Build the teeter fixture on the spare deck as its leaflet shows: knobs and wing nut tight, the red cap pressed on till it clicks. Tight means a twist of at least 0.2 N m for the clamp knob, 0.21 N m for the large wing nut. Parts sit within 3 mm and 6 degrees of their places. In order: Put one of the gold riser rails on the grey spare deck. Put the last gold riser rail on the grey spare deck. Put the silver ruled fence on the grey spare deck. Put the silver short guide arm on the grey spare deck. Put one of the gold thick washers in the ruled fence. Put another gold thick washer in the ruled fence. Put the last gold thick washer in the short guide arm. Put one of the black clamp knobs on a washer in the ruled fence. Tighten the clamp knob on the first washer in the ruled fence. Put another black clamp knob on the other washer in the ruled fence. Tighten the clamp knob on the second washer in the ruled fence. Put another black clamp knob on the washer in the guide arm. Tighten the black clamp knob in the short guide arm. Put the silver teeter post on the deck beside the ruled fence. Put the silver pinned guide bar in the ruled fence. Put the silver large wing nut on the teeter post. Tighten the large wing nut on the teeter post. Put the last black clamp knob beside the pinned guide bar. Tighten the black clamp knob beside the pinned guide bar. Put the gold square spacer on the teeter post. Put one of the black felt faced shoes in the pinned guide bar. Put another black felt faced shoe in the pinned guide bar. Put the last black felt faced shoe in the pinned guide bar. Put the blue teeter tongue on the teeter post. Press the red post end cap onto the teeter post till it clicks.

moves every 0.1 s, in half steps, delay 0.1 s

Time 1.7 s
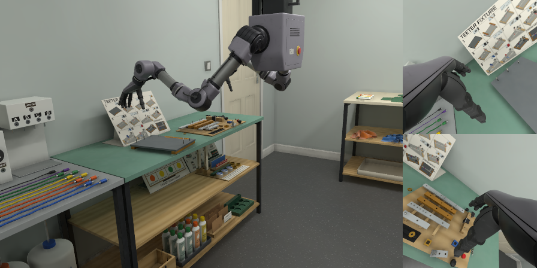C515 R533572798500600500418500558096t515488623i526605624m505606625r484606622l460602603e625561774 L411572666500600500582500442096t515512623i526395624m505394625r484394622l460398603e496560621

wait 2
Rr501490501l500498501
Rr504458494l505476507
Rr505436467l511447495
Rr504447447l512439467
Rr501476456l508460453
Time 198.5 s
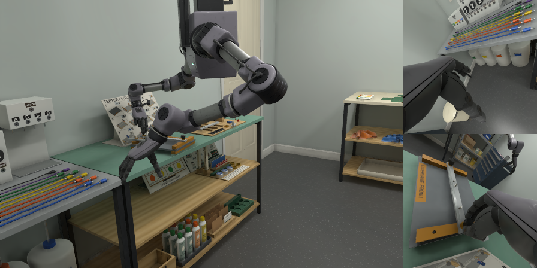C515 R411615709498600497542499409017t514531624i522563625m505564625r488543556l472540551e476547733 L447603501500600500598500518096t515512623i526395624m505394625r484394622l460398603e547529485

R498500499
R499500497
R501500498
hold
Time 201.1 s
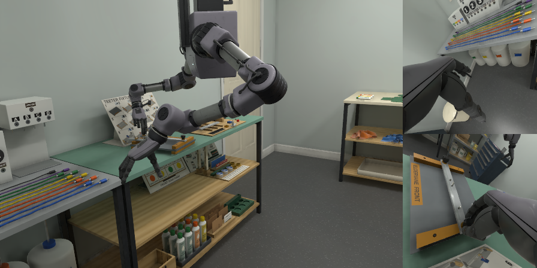C515 R411616708501600501528501404018t515530625i522563625m505563625r488543556l472540551e477545734 L447603501500600500598500518096t515512623i526395624m505394625r484394622l460398603e547529485

R501502498499594502500
R501500498499584502500t501511497i500497499
R501500498499560502500
R498502499499546502500
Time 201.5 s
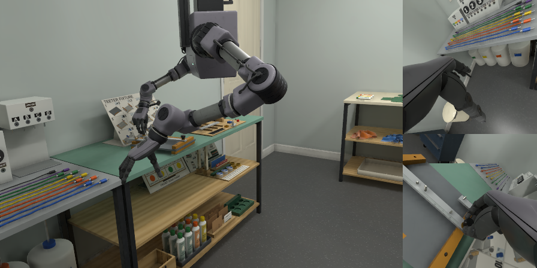C515 R411616708501600501466501406018t514531624i522563625m505564625r488543556l472540551e482523746 L447603501500600500598500518096t515512623i526395624m505394625r484394622l460398603e547529484

R498502499499546502500
R500502500500544500500
R500502500500542500500
R499500497499540502500
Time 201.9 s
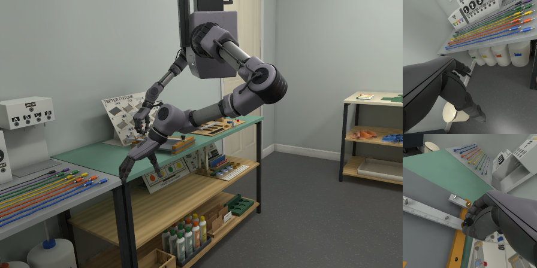C515 R411616708501600500436501423018t515530624i522563625m505564625r488543556l472540551e480512749 L447603501500600500598500518096t515512623i526395624m505394625r484394622l460398603e547529485

R499500497499540502500
R499502497499540502500
R498502499501540503500
R498500499502548501500
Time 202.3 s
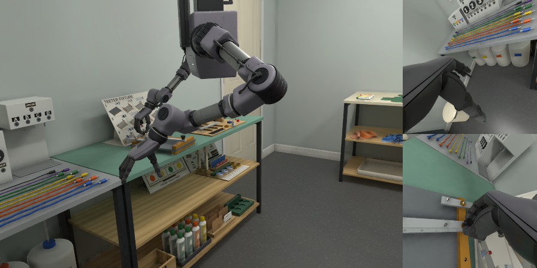C515 R411616708501600499416501445018t514530624i522562625m505563625r488543556l472540551e490519748 L447603501500600500598500518096t515512623i526395624m505394625r484394622l460398603e547529485

R498502499500574500500
R498502499502600501500
R498502499502612501500
R497502501502614501500
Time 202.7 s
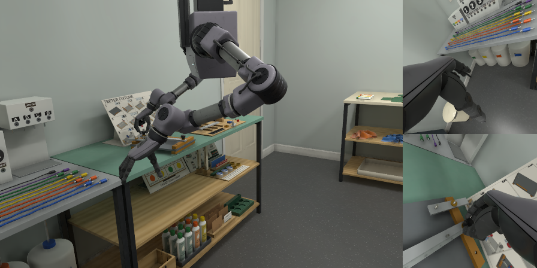C515 R411616708501600499400501494018t514530624i522563625m505563625r488543556l472540551e505537739 L447603501500600500598500518096t515512623i526395624m505394625r484394622l460398603e547529485

R497502503502612501500
R497502501503612499500
R497502501503612499500
R497502501503606499500
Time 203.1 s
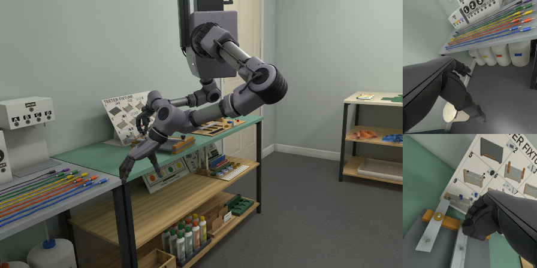C515 R410616708499600498429501570018t514530624i522562625m505563625r488543556l472540551e509568708 L447603501500600500598500518096t515512623i526395624m505394625r484394622l460398603e547529485

R500502500501592498500
R500500500502568496500
R500500500502536496500
hold
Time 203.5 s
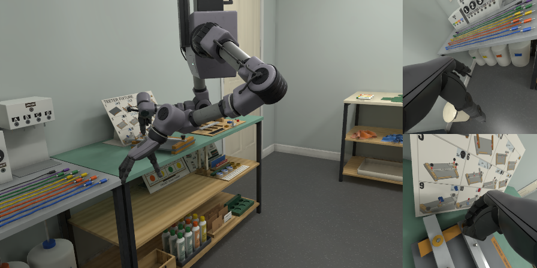C515 R410616708498600499486501599018t514530624i522562625m505563625r488543556l472540551e496578690 L447603501500600500598500518096t515512623i526395624m505394625r484394622l460398603e547529485

Rt503511497i500498499
Rt503509498i500499500m500495498
Rt503508498i500500499
Rt502509498i500499500
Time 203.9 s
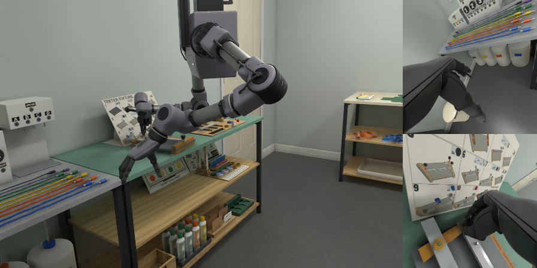C515 R410616708499600500491500600018t515530624i522563625m505563625r488543556l472540551e494579688 L447603501500600500598500518096t515512623i526395624m505394625r484394622l460398603e547529485

R498502499
Rt501510497i500498499
Rt501511497i500497499m500494498
Rt501512497i500496499
Rt501513496m500492497
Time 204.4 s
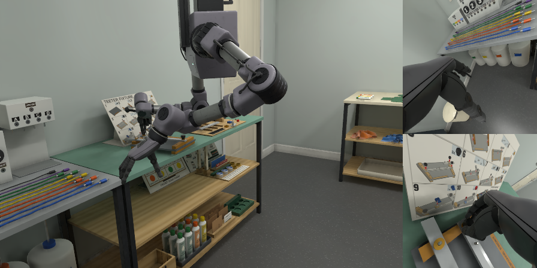C515 R410616708500600500491500600017t515531624i522563625m505563625r488543556l472540551e494579688 L447603501500600500598500518096t515512623i526395624m505394625r484394622l460398603e547529485

Rm500493497
Rt501506499i500498500m500497499
R500502500500498500500t500499500i500501500m500501500
hold
R500502500500494500500t500499500i500501500m500501500
R501502498500472500500t500499500i500501500m500501500
R501500498500444500500t500498500i500502500m500502500
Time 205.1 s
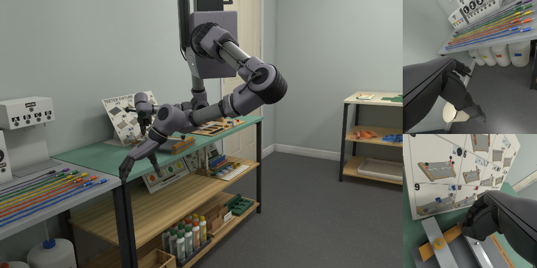C515 R410616708500600500489500599020t515529624i522564625m505565625r488543556l472540551e494579688 L447603501500600500598500518096t515512623i526395624m505394625r484394622l460398603e547529485

R503500499500418500500t500497500i500503500m500503500
R502500501500400500500t500498500
R503498499499390502500m500501500
R503498499497390501500t500499500r500498505l500499504
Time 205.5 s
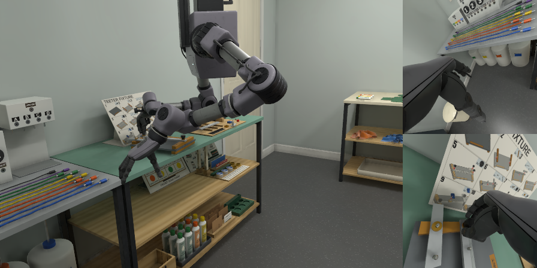C515 R410617708501600500437500578026t515526624i522567625m505568625r488543556l472540551e507572702 L447603501500600500598500518096t515512623i526395624m505394625r484394622l460398603e547529484

R503498497497386501500r500497506
R503498499497386501500i500501500r500498508l500499504
R503500499497390501500r500499506l500499505
R501500498496400498500
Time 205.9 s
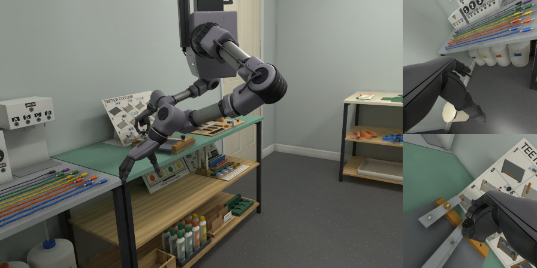C515 R411617708500600501400500507027t515526624i522567625m505568625r489540561l473539555e509544733 L447603501500600500598500518096t515512623i526395624m505394625r484394622l460398603e547529484

R501498498496414498500r500500502l500499504
R499498502497434501500r500500501
R499500502500450500500
R499502502500456500500
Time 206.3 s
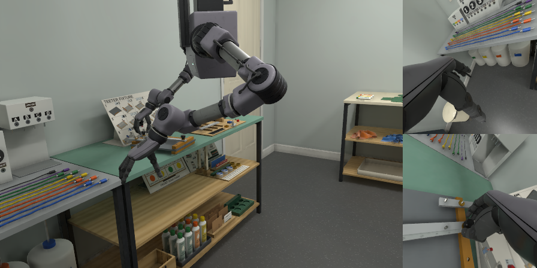C515 R411616707500600500416500446027t515526624i522568625m505568625r489540565l473538559e492521747 L447603501500600500598500518096t515512623i526395624m505394625r484394622l460398603e547529484

R499500502500458500500
R500498504501456498500
R502498501501446498500
R501498498499438497500
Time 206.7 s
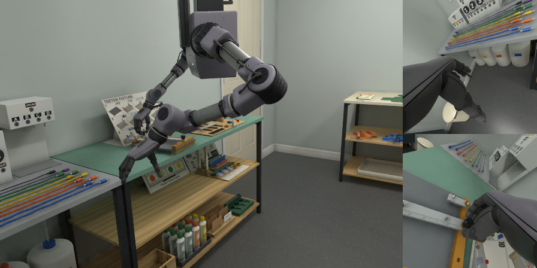C515 R411617708500600501437501422027t515526624i522568625m505568625r489540566l473538560e482514748 L447603501500600500598500518096t515512623i526395624m505394625r484394622l460398603e547529485

R502498496498434499500
R501498498498422499500
R501500503501408498500
R500502500501410498500
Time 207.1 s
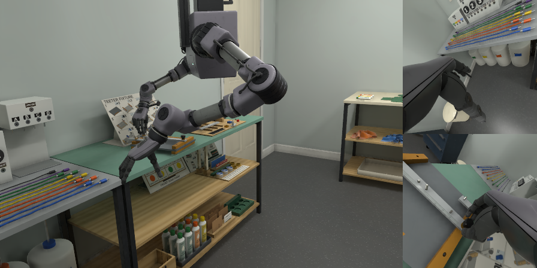C515 R411616708499600500483500401027t515526624i522568625m505568625r489540566l473538560e482530743 L447603501500600500598500518096t515512623i526395624m505394625r484394622l460398603e547529485

R500502500501420498500
R500500500502442496500
R500500500502474496500
hold
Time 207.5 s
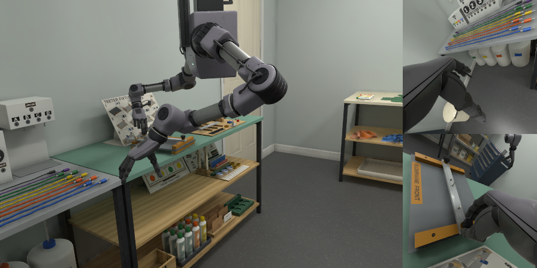C515 R411616708499600499539500408028t515525624i522568625m505568625r489540566l473538560e476548732 L447603501500600500598500518096t515512623i526395624m505394625r484394622l460398603e547529485

R501502503503500499500
hold
hold
Rt500504500i500497500m500497500
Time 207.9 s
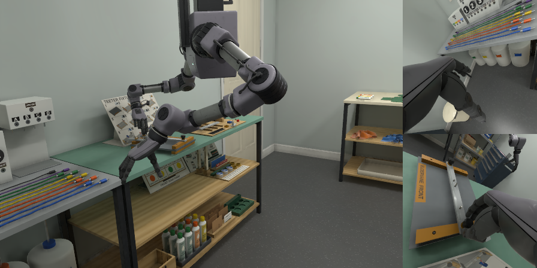C515 R411616708500600500542500409028t515525624i522568625m505568625r489540566l473538560e475550730 L447603501500600500598500518096t515512623i526395624m505394625r484394622l460398603e547529485

R502500501500502500500t500505500i500496500m500495500
R502500501500504500500t500505500i500496500
R500500500500512500500t500501500i500498500m500499500
R501500498500538500500t501505499m500499500l500500499
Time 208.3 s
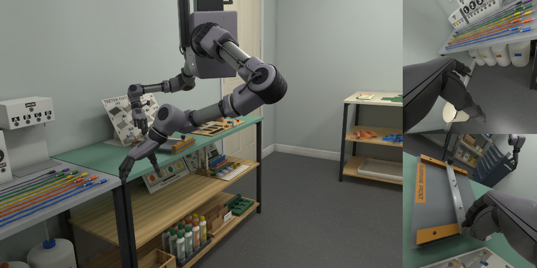C515 R411616708500600500539500408021t514528625i522565625m505564625r489540566l473538560e475549731 L447603501500600500598500518096t515512623i526395624m505394625r484394622l460398603e547529485

R501500498500564500500t501509497i500498499m500497498r500500497l500500498
R503500499500584500500t502515496i500496499m500495498l500500497
R503500497500596500500i500495499r500500497
R502500496497584501500t503514496i500494498m500494498r500500497l500500498
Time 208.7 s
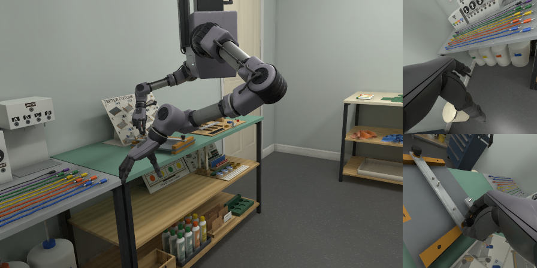C515 R411617708501600502490502401019t514530624i522564625m505564625r489540563l473538557e481537740 L447603501500600500598500518096t515512623i526395624m505394625r484394622l460398603e547529484

R502500496497564501500t503514496l500500498
R502500496499552502500r500500497l500500498
R501502498499550502500r500501497l500500498
R499502497499548502500l500501498
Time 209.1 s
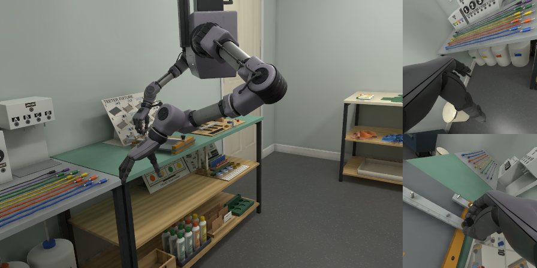C515 R411617708501600501446501416018t514530624i522563625m505564625r489540560l473538555e482517748 L447603501500600500598500518096t515512623i526395624m505394625r484394622l460398603e547529484

R500500496500546500500r500501497l500501498
R501500494499544502500
R501500494499544502500r500501498l500501498
R501500494499544502500
